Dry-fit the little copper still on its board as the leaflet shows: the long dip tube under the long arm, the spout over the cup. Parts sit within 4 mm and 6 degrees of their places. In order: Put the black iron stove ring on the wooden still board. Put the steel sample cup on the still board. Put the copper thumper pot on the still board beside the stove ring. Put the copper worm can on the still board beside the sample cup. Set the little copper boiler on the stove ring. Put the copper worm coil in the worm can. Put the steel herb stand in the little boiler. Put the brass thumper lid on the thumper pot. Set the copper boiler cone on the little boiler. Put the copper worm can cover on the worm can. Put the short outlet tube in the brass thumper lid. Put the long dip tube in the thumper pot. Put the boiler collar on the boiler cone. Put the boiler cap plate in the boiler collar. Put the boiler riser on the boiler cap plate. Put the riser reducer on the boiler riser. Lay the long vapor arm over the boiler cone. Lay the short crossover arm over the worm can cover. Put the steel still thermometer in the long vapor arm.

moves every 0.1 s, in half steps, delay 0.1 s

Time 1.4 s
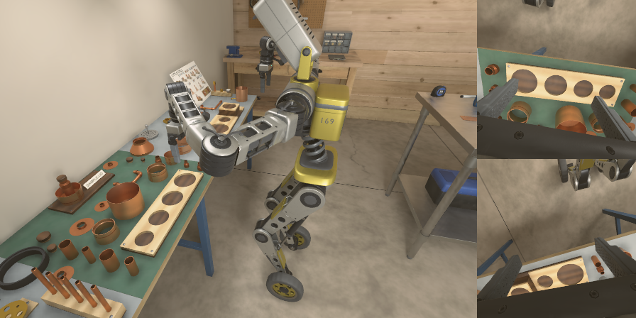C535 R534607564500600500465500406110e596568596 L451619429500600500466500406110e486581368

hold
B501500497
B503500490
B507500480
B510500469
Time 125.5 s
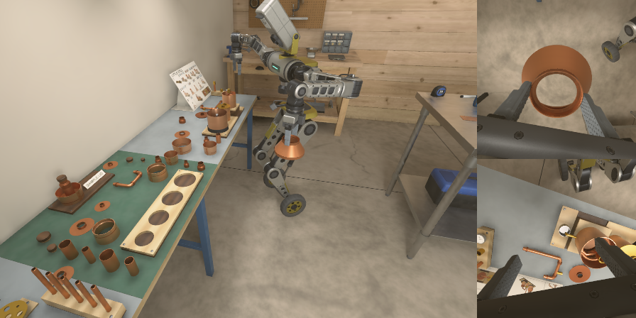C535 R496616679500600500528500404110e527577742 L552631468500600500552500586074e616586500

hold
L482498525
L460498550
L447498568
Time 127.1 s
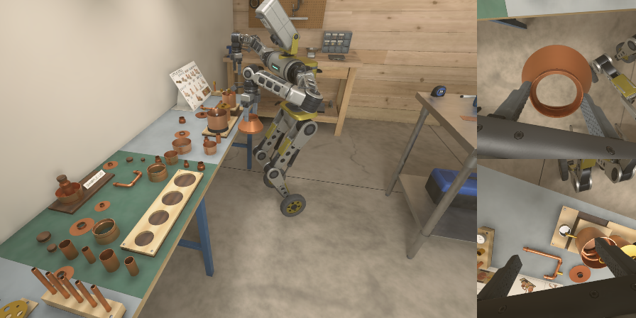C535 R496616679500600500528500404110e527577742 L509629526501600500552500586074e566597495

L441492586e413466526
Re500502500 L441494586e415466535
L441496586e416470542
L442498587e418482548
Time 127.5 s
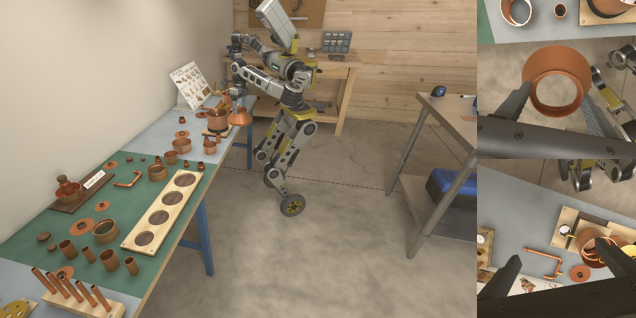C535 R496616679500600500528500404110e527577742 L498628543501600499552500586074e552591500

L442498587e417486559
L441502586
L439504584
L439508584
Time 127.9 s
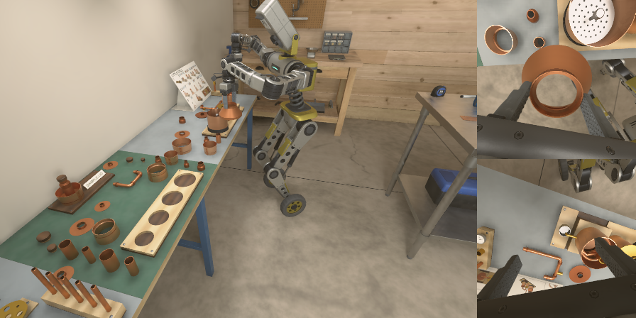C535 R496616679500600500528500404110e527578742 L485628562501600499552500586074e534588512

L441512583
L444516581
L448520572
L460522555
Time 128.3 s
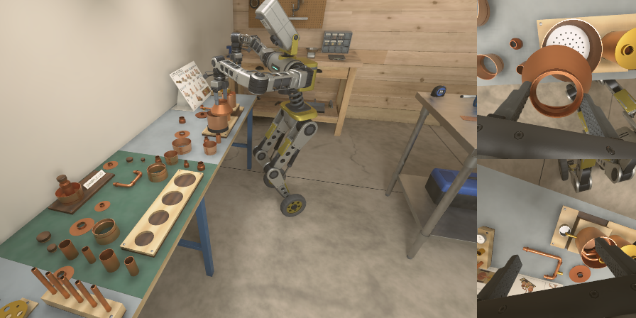C535 R496616680500600500528500404110e527578742 L472631581501600499552500586074e520588529

L473520537
L487512516
L495502504500498500500
hold
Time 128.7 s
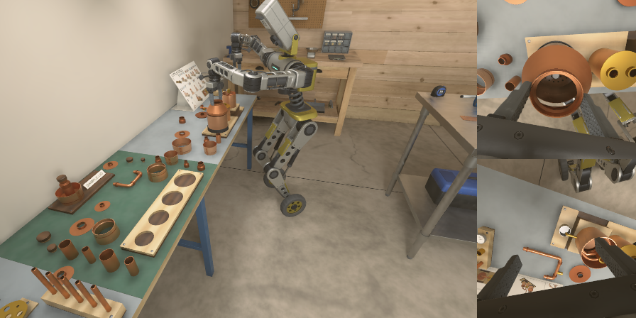C535 R496616680500600500528500404110e527578742 L465635589500600499551500586074e515590539

hold
hold
L499502498
L498506497
L498508497
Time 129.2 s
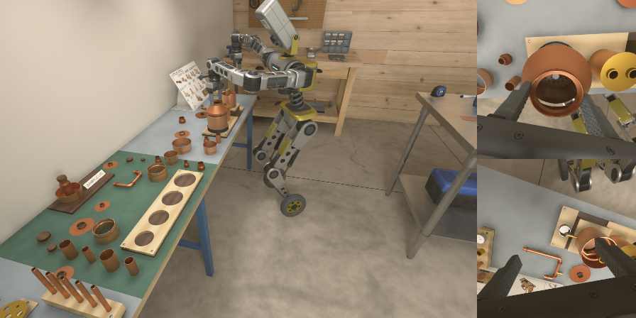C535 R496616680500600500528500404110e527578742 L465636589501600499551500586074e515590539

L499508498
L502508499
L502508499
L500508500
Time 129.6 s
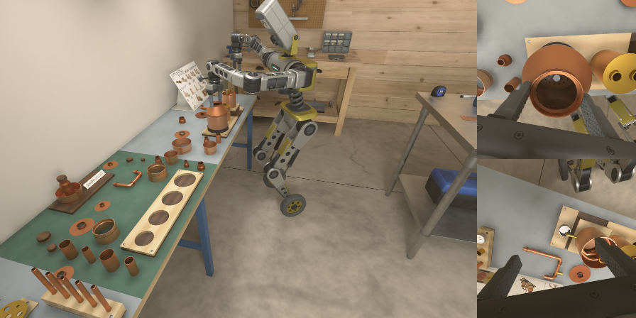C535 R496616680500600500528500404110e527578742 L465638589501600499551500586074e515591538

L500508500
L500504500
hold
hold
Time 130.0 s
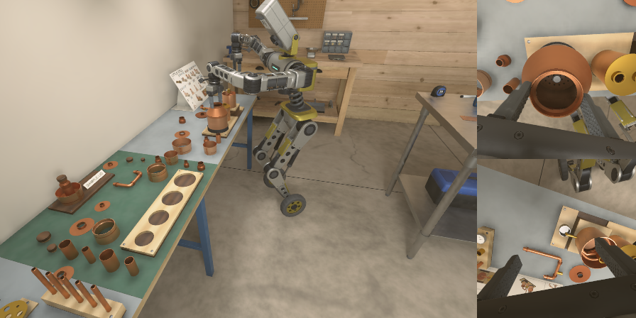C535 R496616680500600500528500404110e527578742 L465639589500600499551500586074e515592538

L500502500500500500511
hold
hold
hold
hold
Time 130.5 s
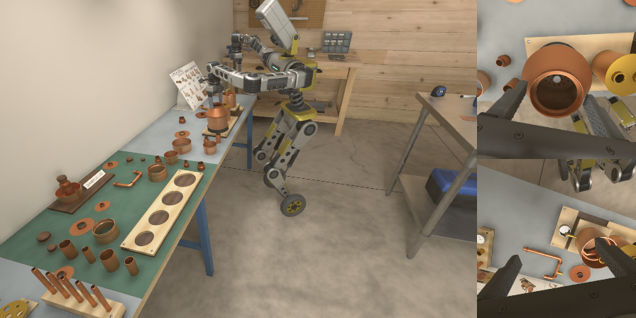C535 R496616680500600500528500404110e527578742 L465640589500600499551500586085e515592538

hold
Re503490500
Re510478500
Re519466498
Re525458496
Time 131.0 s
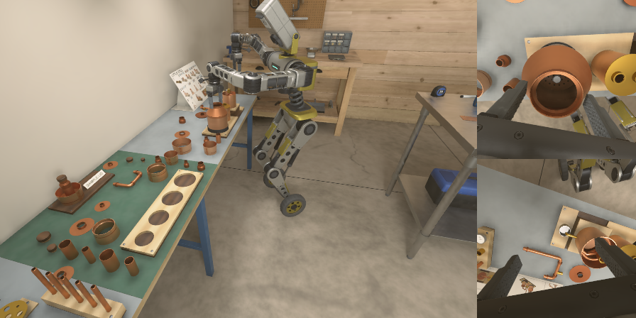C535 R496616679500600500528500404110e529573742 L465640589500600499551500586085e515591538

Re529446492
Re534436485
Re537432478
Re537430473
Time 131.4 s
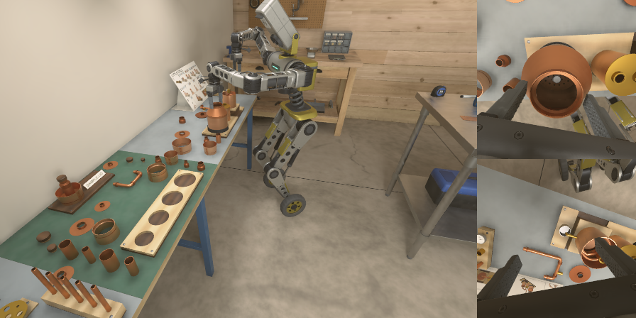C535 R496616680500600500528500404110e534564740 L465640589500600499551500586085e515591538

Re537428466
Re536428458
Re535432454
Re533436448
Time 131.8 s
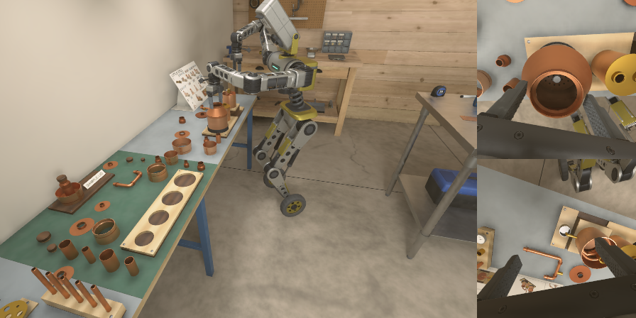C535 R496616679500600500528500404110e542548733 L465640589500600499551500586085e515591538

Re529438443
Re527444440
Re520454445
hold
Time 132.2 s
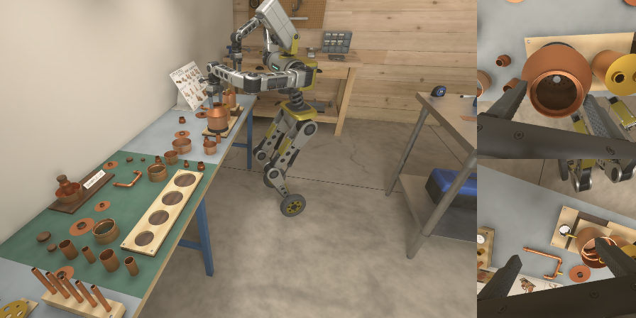C535 R496616679500600500528500404110e550532718 L465640589500600499551500586085e515591538

Re504490489
hold
hold
R502502506 L500498500
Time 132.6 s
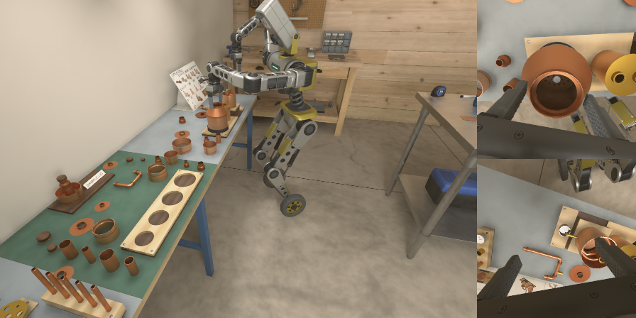C535 R496616679500600500528500404110e550531716 L465640589500600499551500586085e515591538

R505510532e509526534 L500488500
R508522558e518554565 L502476499
R508538581e522574579 L505474493
R503550590500500500493e524584578 L511476481
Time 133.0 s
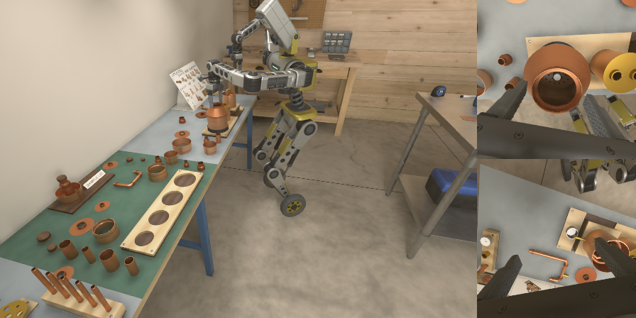C535 R497620691500600499528499404110e554541728 L465636588500600499551500586085e515589537

R492564583e510582564 L518478468
R479574570503500500488e488558540 L526478456
R462580543 L540476438
R446584512503500500488 L550474419
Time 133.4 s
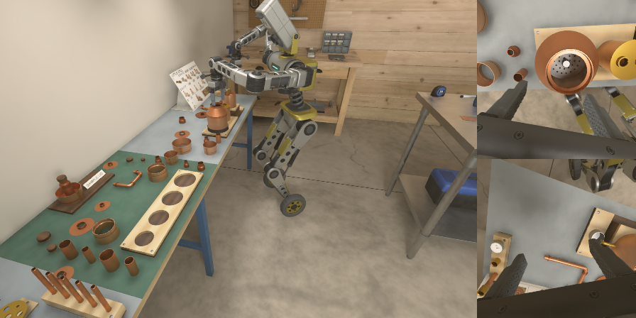C535 R493636705500600499528499404093e551555738 L471631578500600499551501586085e520588527

R436582484 L557482411
R433572467501504502488 L557492414500500500500
R444552465501508502500 L546498433
R459534471500508500500 L534502453
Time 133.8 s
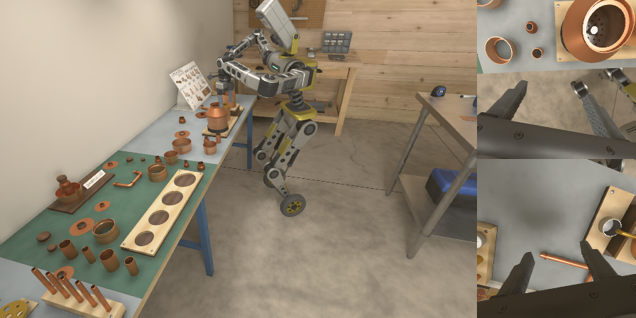C535 R479651700500600500526500403069e532573743 L483628561499600500551501586085e534588512

R466526473500508500500 L527504460
R469524474501510502500 L526504462
R465526472500514503488e475670484 L529504456
R455530459498518501500e456652458 L538506444
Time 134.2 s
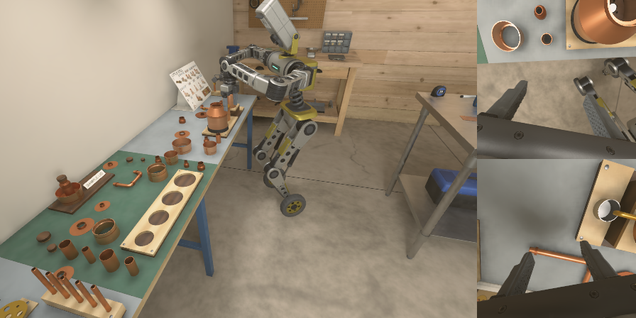C535 R473656695500600500519500402058e527593744 L488629553500600500551501586085e540589507

R446532446500520500492e440616441 L543510432
R438530435500524500500e431586430 L547510424
R431528427500528500496e426556426 L549508420
R429524421501532502500e424528425 L542506434
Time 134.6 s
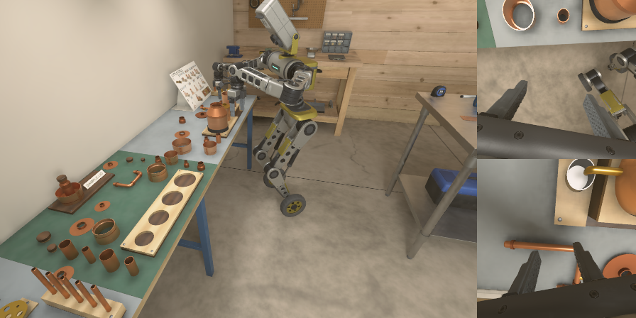C535 R461663682501600500502500400045e515620732 L498630538500600500551501586085e554590499

R428520419501532502500e429520421 L530506451
R428518419498530501500 L516504472
R429516418498530501500
R434518420498528501500
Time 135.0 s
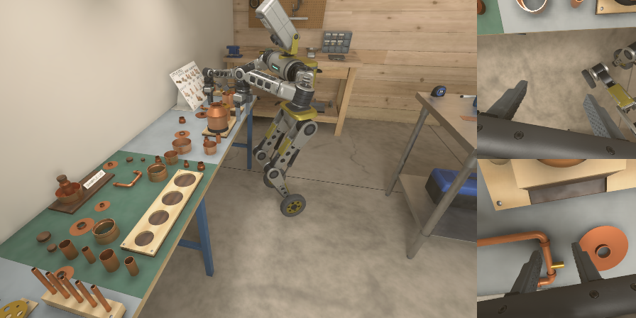C535 R443667662501600500476501403045e496627708 L504631529500600500551501586085e565591495

R437522425498522501500 L500500500
R451528442500516503500
R471534464500510503500
R488526484
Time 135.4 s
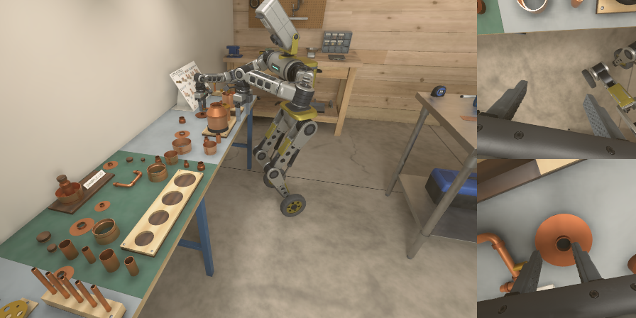C535 R433672650500600501464501407045e490627695 L504631529500600499551501586085e565591495

R496510495498502501500
hold
hold
R500514500499500498500
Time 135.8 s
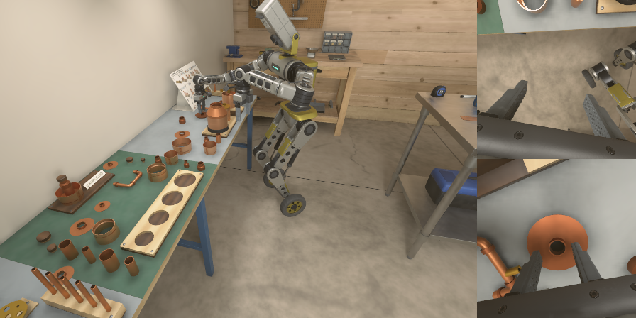C535 R432674649500600500463500407045e489628692 L504631529500600499551501586085e565591495

R499526498
R499526498
R499518498
R500510500
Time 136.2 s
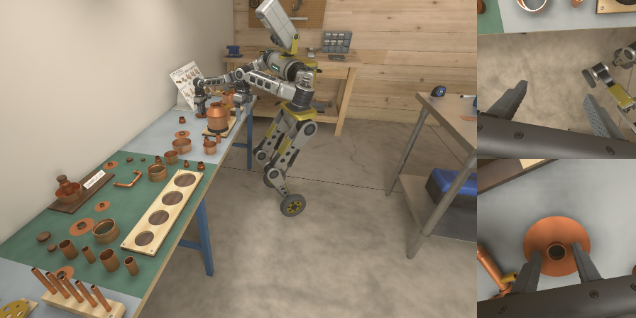C535 R432679648500600500463500407045e490629691 L504631529500600499551501586085e565591495

hold
hold
R500500500500500500468
hold
hold
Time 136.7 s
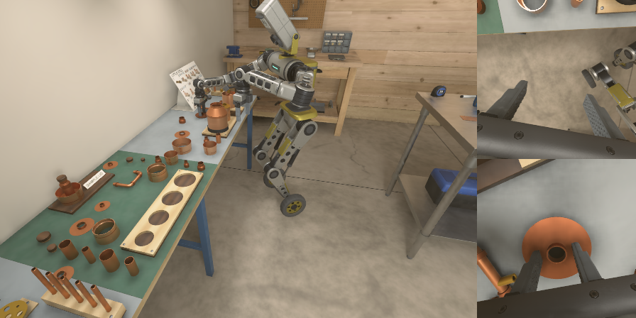C535 R432679648500600500463500407043e490629691 L504631529500600499551501586085e565591495

hold
hold
hold
R500472500500496500500
R503442500500492500500e494486505
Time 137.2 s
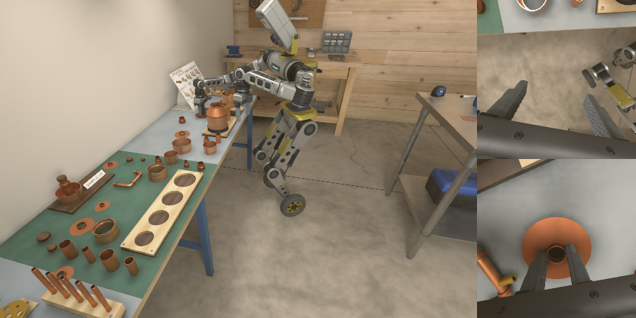C535 R432679648501600500463500407028e490629691 L504631529500600499551500586085e565591495

R506416501500486500500e491478507
R512404498500478500500e485460517
R522400498500470500500e484442531
R536408500500466500500e487436538
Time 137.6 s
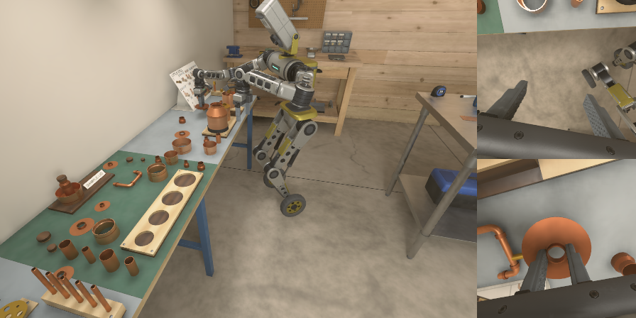C535 R434660648500600500476500403028e488623694 L504631529500600499551500586085e565591495

R548418500500466500500e495438545
R557426501500466497500e500434548
R562426501500466497500e503430546
R567424503499466498500e507432541 L500498500
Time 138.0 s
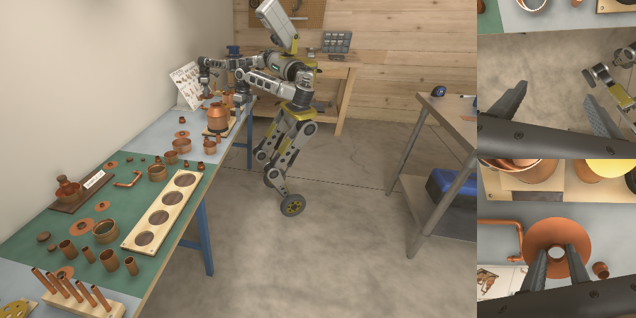C535 R445643649500600500502500400028e486609703 L504632529500600499551500586085e565591495

R575432504500470500500e514434543
R582444504500474500500e518440542
R591458502500484497500e520444538 Le501500502
R595472501500494497500e522456534 Le500502500
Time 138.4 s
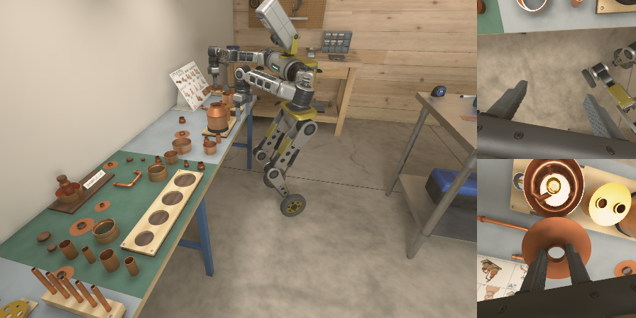C535 R462629649499600500524500403028e489595712 L504631529500600500551500586085e565591495

R591494502e520482528
R578514502e517500525
R550526501
R524532498499500498500
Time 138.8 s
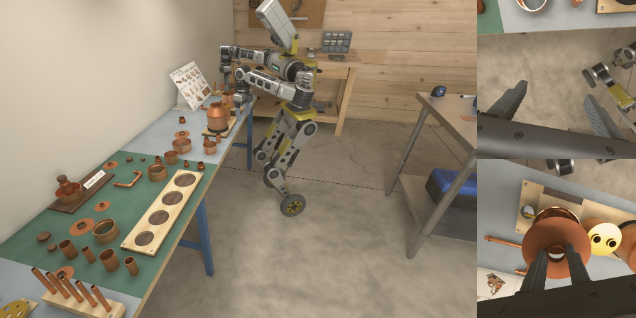C535 R480629650500600501525501403028e493590719 L504631529500600499551500586085e565592495

R509522498
hold
R500500500
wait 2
R498502501
